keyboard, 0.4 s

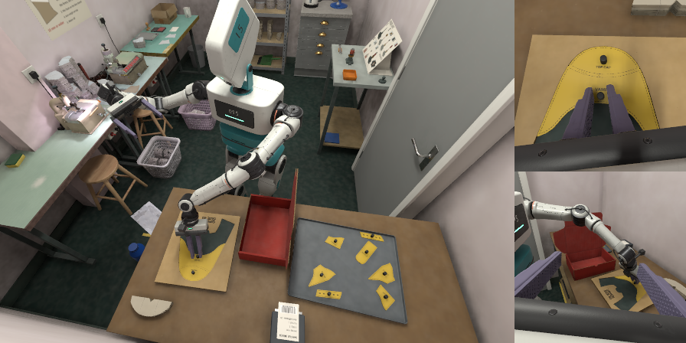R -477 650 770, 78 23 -58, -61 10 -79, 128. L -285 1033 350, 3 86 -51, -100 0 -7, 23. Base. Camera 1078, -1 79 62, 100 2 0

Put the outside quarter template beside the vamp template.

L> d27 r62 s8 e6 z2
